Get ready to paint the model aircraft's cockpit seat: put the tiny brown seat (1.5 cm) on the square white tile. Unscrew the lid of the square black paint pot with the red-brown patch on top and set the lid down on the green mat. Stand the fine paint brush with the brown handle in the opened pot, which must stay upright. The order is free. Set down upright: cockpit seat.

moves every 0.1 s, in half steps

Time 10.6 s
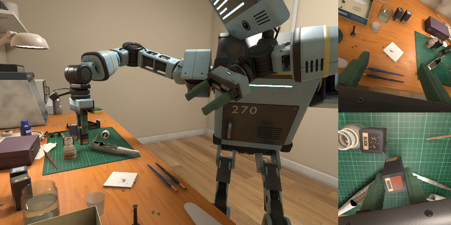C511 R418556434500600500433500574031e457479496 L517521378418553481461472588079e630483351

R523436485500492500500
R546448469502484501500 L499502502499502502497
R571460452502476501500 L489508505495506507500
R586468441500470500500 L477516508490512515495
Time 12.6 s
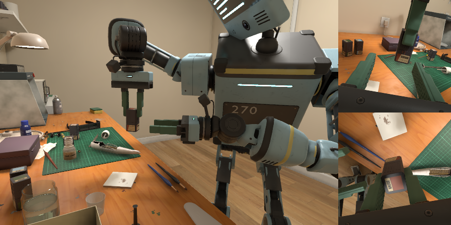C511 R475533394499600500401499517031e455468469 L488539390401500511511500599060e618552368

R546488469501484498500 L479506502e480500511
R523492485498492499500 L489502502e489500505
Le496500502
hold
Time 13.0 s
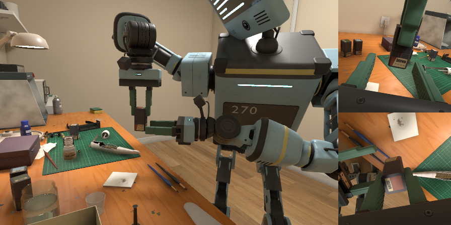C511 R480531391500600500401500511031e457463464 L486539390401500511511500599060e616553370

R498500499 L500500500
L498500499500500500494
L489500505500502500500
L475498511500502500487
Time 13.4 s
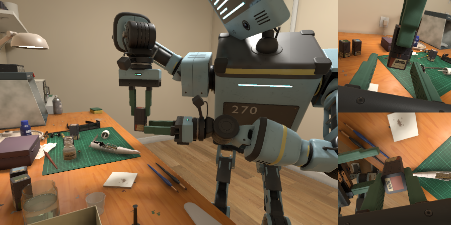C511 R480531391500600500401500512031e457463464 L485539390401500511511500599054e615552370

L462498512
L457500511498500499497
L465500507
L476500503500500500500
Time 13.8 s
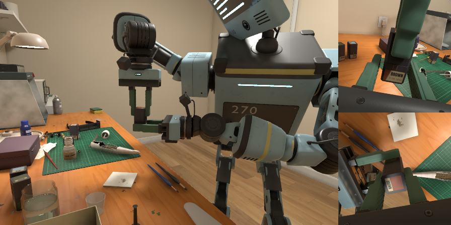C511 R480531391499600500401499512031e457463463 L476539393401500512512500599043e607549373

L487500501
hold
hold
L500500500500500500460
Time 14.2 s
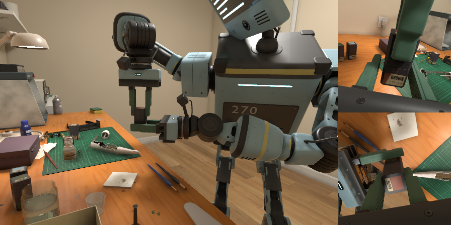C511 R480531391500600500401500512031e457463464 L475539393401500512512500599043e605548374

L500500500500500500460
L500500500500500500460
hold
hold
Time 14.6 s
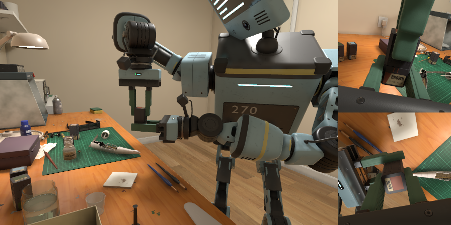C511 R480531391500600500401500512031e457463464 L475539393401500512512500599031e605548374

hold
R500500500500482500500
R500500500500460500500
R500500500500432500500
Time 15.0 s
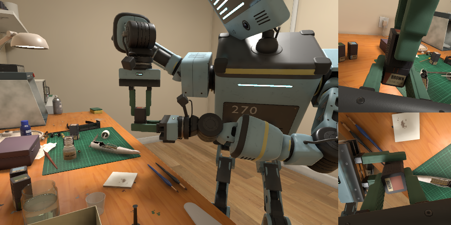C511 R480531391499600500400499491031e457464464 L475539393401500511511500599031e605549374

R500500500500410500500
R500500500500406500500
R500498500500416500500
R500500500500450497500
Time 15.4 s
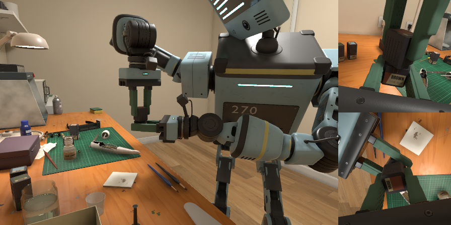C511 R480531391499600500426499433031e455468463 L475539393401501512512500599031e605548374

R500500500500484497500
hold
hold
L500500500500500503519
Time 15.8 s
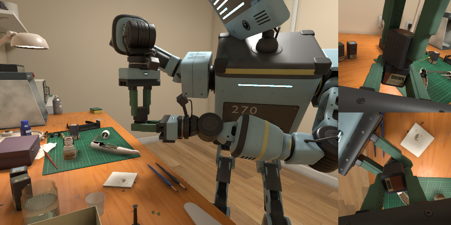C511 R480531391500600500428500431031e454469464 L475539393401501512512500599031e605548373

hold
hold
hold
hold
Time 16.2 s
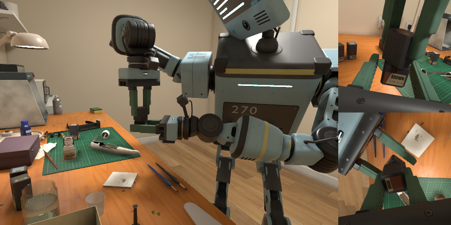C511 R480531391500600500427500431031e454469464 L475539393401500512512500599050e605549374

hold
L513498499
R499500502 L528498498500500500505
R489504509500506500500 L551498494
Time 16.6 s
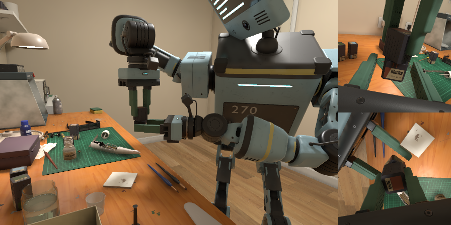C511 R480531391500600500427500431031e454469464 L478539393401500512512500599055e608550373

R472510519500512503500 L570498491500502500505
R446518535500522503500 L581496489500504500500
R426524548500530500500 L585494491500508500507
R421528552500532500500 L581494496500518500500
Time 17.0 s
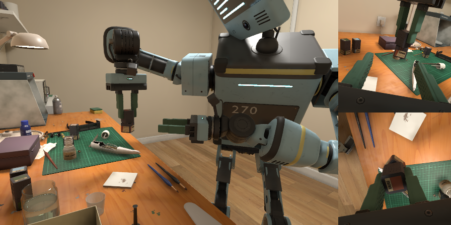C511 R466536400500600499416500446031e450481474 L498538391401500516516500599067e624552365

R426526548502530501500 L576494500500526500500
R429524545500530503500 L567494499500528500503
R425526547500532503500e502656521 L553496498500524500500
R420530554502534501500e514608525 L537496499500520500500
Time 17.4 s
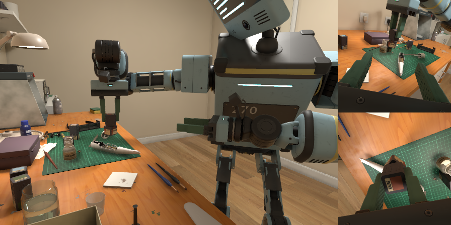C511 R453541409500600499407500464031e448513481 L510537391405500532532500595070e637536353

R413532561503536500500e519566538 L523496499
R408530564502538501500e520542544 L508498499500504500500
R404532566502540501500e519526543
R402534565502540501500e516508543
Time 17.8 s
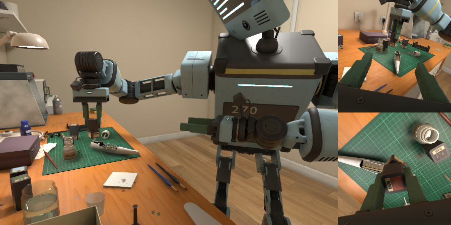C511 R430549425501600500400501496031e453525490 L513537390407500537537500593070e639531350

R403532564502540501500e511484540
R406530563500540503500e509474536
R414530549500534503500e503478520
R426530531500528503500
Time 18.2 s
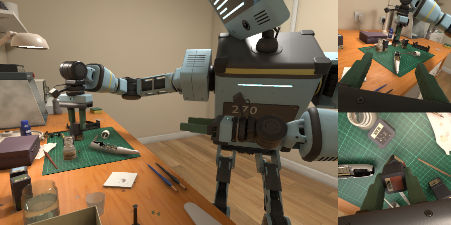C511 R411556437501600500403500523031e455521497 L513537391407500537537500593070e639530350

R449530503500516503500
R473530479502506501500
R489528477
R497524490499500502500
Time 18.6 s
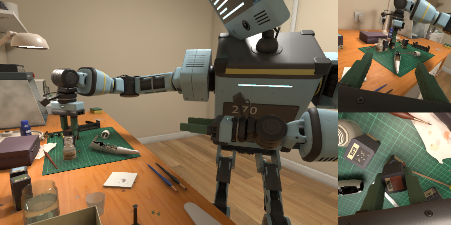C511 R406562434500600502404499528031e453518494 L513537390407500537537500593070e639530350

R501516498
R500506500
hold
hold
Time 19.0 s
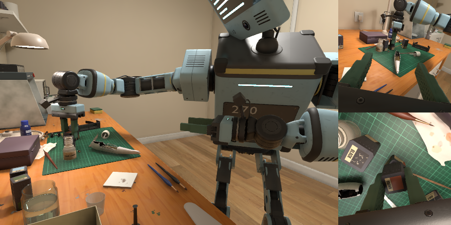C511 R406564434499600501404499528031e453519495 L513537390407500537537500593070e639530350

hold
R500504500
R500510500
R500514500
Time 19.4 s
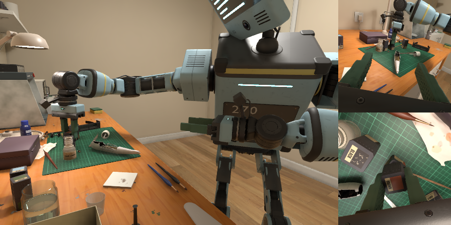C511 R406564434499600501404499528031e453519495 L513536391407500537537500593070e639530350

R500518500500496500500
R500518500498470499500
R500518500498440499500
R499520502500426500500
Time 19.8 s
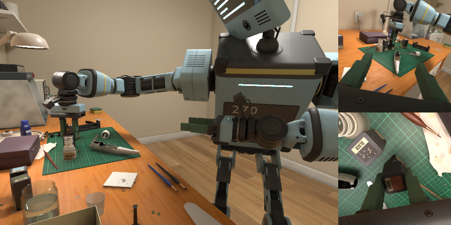C511 R406564434499600500400499505031e453519494 L513536390407500537537500593070e639531350

R499520502500422500500
R499520502500422500500
R500520503500422500500
R500522503500420500500
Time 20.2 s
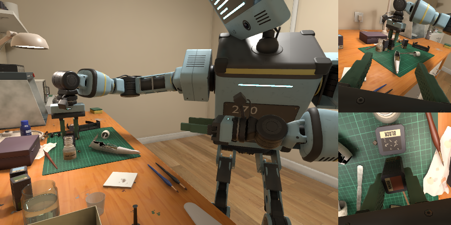C511 R406564434499600500418499443031e453519494 L513536391407500537537500593070e639531350

R499522504500422500500
R499520504500446500500
R499520504498476499500
hold
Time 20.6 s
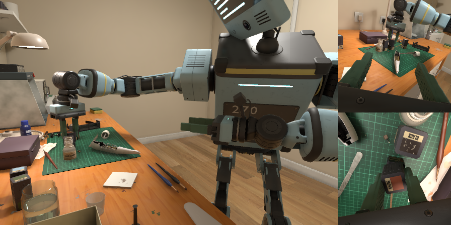C511 R406564434499600499441499419031e453519495 L513536391407500537537500593070e639531350

hold
R499508504
R499494504
R499478502
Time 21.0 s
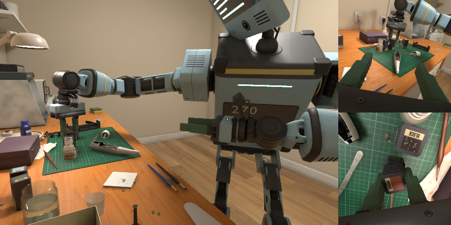C511 R406563434500600499441499419031e453519495 L513537390407500537537500593070e639531350

R500466500502500501500
R500476500
R500492500
hold
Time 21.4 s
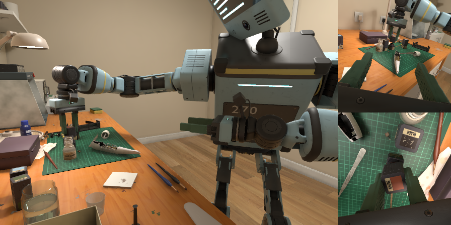C511 R406559434499600500441500419031e453518494 L513536390407500537537500593070e639530350

hold
R499500504500512500500
R499500509498528499500
R501500516498550499500
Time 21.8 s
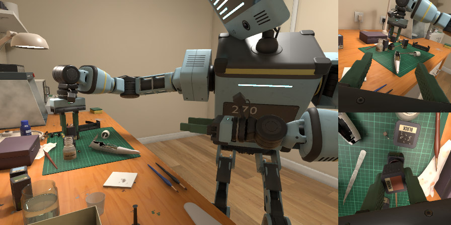C511 R406559435499600500429499430031e453519495 L513537390407500537537500593070e639530350

R501498523500570500500
R501498526501582498500e508510513
R503500527501584498500e510510517
R504504525500576500500
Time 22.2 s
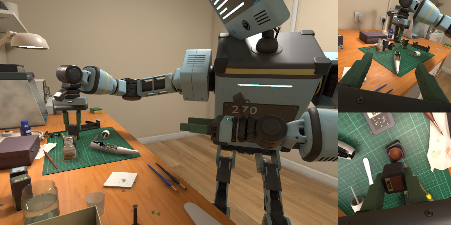C511 R406559441499600500401500483031e455522498 L513537390407500537537500593070e639530350

R507512525498564499500
R515522520500542497500
R522534518501522498500e519518526
R521542515e518506530
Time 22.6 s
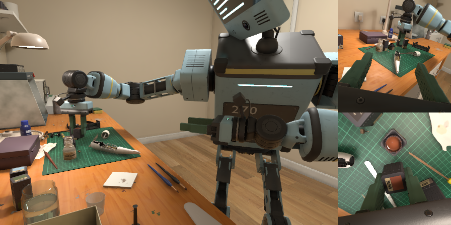C511 R409563445500600500401500510031e458527502 L513536390407500537537500593070e639530350

R517544510500502500500e516504526
R511536505
R503526502500500500519
R500514500
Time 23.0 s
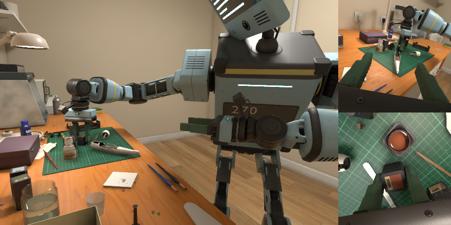C511 R412572447500600500401500511042e461528506 L513537390407500537537500593070e639531350

hold
hold
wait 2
R500490500
R500476500
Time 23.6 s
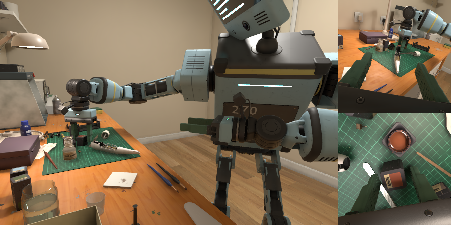C511 R412571447500600500401500511050e461528506 L513537390407500537537500593070e639531350

R500456500
R501442498500502500500e492480497
R505442493500514500500e491470499
R508454486500530500500e491472496
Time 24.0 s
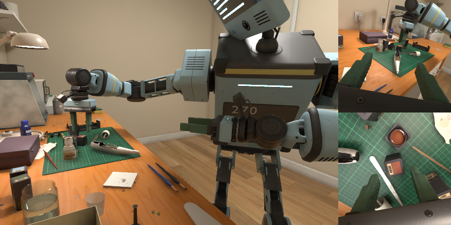C511 R412560446500600500401500516050e459524505 L513536390407500537537500593070e639530350

R513476475500554500500e490480490
R519496467500572500490e491490489
R522506462500582500500
R522508462500584500486
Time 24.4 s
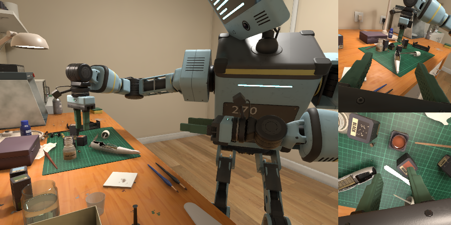C511 R416557439499600500421500562040e457521502 L513537390407500537537500593070e639531350

R519514462500576500500
R515524462498564499500
R505536462498540499500
R497544466498518499500
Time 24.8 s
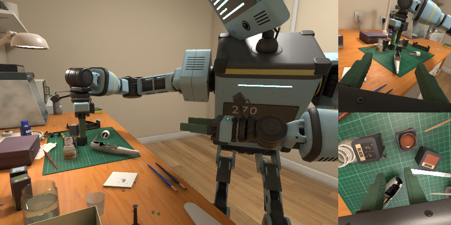C511 R419563431499600500457500590031e455520498 L513536390407500537537500593070e639531350

R496538475500506500500
R496524485500502500500
R497512493
hold
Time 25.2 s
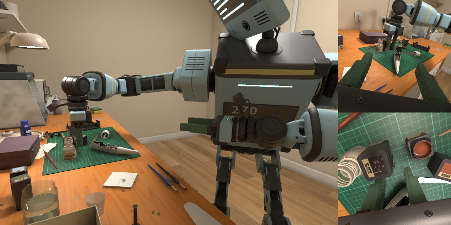C511 R418569427500600500460500592031e453518496 L513537390407500537537500593070e639531350

hold
hold
R501504498500504500497
R500510497500510500496
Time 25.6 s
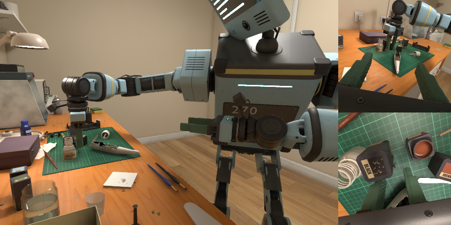C511 R418569427500600500461500592030e453518496 L513537390407500537537500593070e639531350

R500518497498512499500
R498522499498512499497
R498520499500508500500
R498516499500504500497
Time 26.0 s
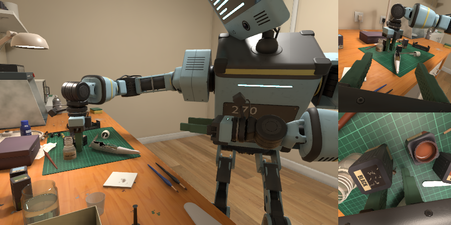C511 R418574426500600500469500595020e453518495 L513537390407500537537500593070e639531350

R500510500
R500506500500500500497
R500504500
hold
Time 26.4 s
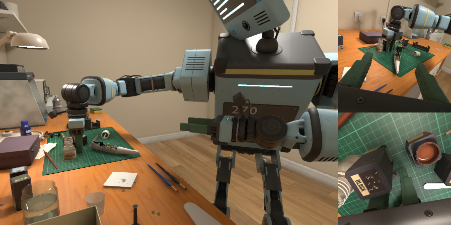C511 R418575426500600500470500595018e453518495 L513537390407500537537500593070e639531350

hold
R500500500500500500497
R500500500500500500496
R500500500500500500497
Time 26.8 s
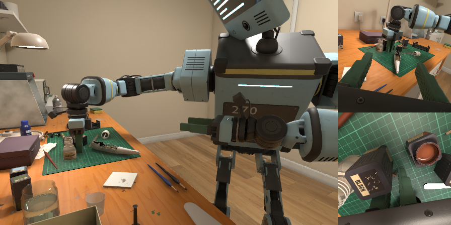C511 R418575426500600500470500595012e453518495 L513537390407500537537500593070e639531350

hold
R500500500500500500497
hold
R500500500500500500497
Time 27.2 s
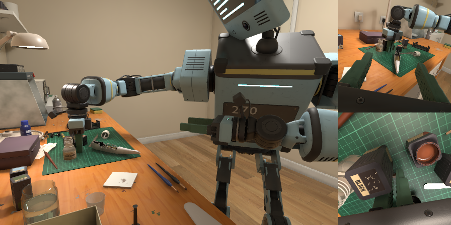C511 R418575426500600500470500595006e453518495 L513537390407500537537500593070e639531350

hold
hold
hold
R511488498e500494503
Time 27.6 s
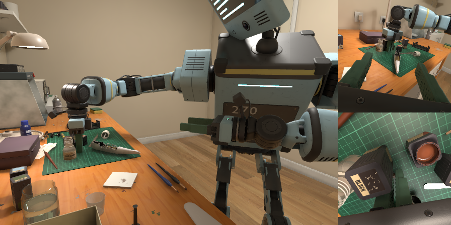C511 R418575426500600500470500595005e453518495 L513537390407500537537500593070e639531350

R523478492500500500508
R541472477500504500500
R557470462500508500500
R568478443500512500500
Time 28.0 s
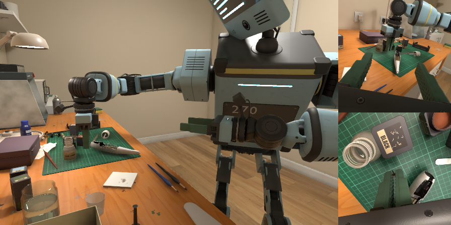C511 R428569420499600500474500596005e452517494 L513537390407500537537500593070e639530350

R575490428501516498500
R578494421501518498500
R578496418498518499500
R577496420498518499500
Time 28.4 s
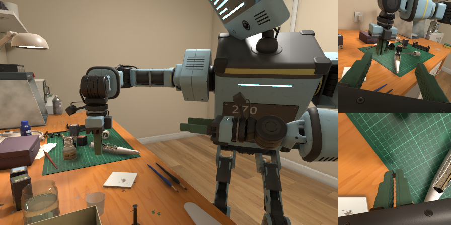C511 R445567402500600500487500599006e448506481 L513537390407500537537500593070e639530351

R578494421498518499500
R578494421498520499500e496450409
R577496420498520499500e503458406
R569504427500516497500
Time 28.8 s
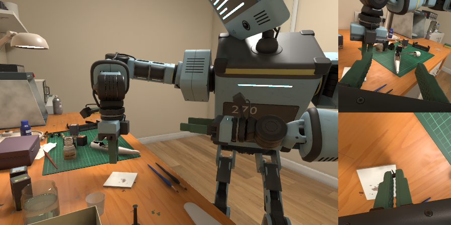C511 R462567384500600500502500600006e447495461 L513537390407500537537500593070e639531350

R557510440500512500500
R533518464500508500500
R509524487
R500518500
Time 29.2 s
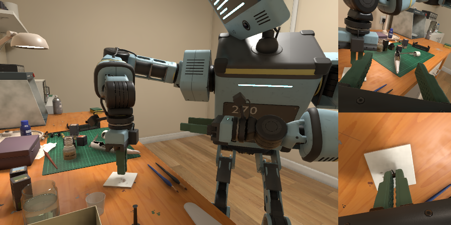C511 R468571378500600501507499600006e449491449 L513537390407500537537500593070e639531350

hold
R500500500
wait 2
R500502500
R500506500
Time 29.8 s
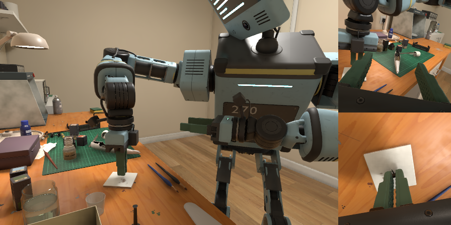C511 R469571378500600500506500600006e449491449 L513537390407500537537500593070e639530350

R500510500
R500512500
R500510500
R500508500498500499510
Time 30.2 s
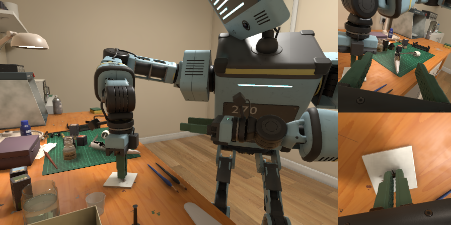C511 R469573378500600500506500600006e449492448 L513537390407500537537500593070e639530350

hold
hold
hold
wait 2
R492494501
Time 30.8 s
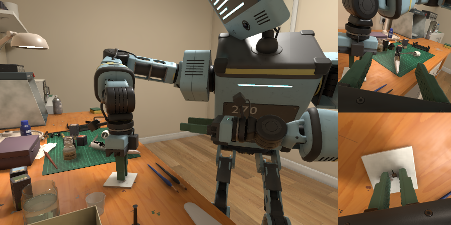C511 R468574378500600500506500600016e449492448 L513537390407500537537500593070e639530350

R482486504
R469474510
R455464515502502501500
R440462519504506505500
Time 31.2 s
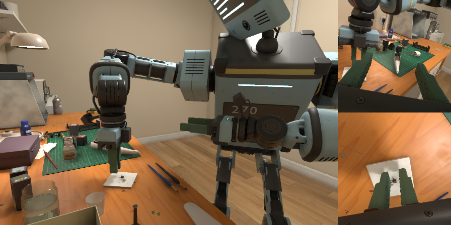C511 R462568380500600500507500600016e448492453 L513537390407500537537500593070e639530350

R428466522505514511500
R409476531509526519500e497504525
R396484539514538525503e498506513
R389488542516544529500
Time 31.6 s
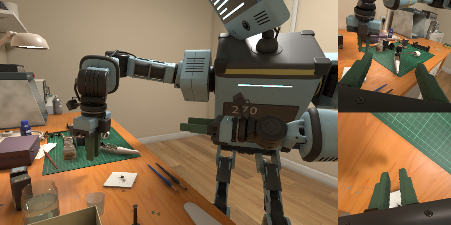C511 R442563387488599508526495596017e447493458 L513537390407500537537500593070e639531350

R388488543516544529500
R388488543517544532500
R391490543517544532500
R399494541515542528500
